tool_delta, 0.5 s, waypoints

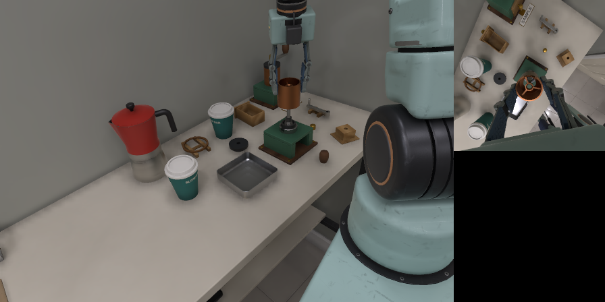R 126 343 730, 1 99 10, 100 0 -2, 58. Base. Camera 543, -6 59 80, 99 10 0

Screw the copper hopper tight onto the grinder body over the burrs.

R494500560500500500490 B500500500
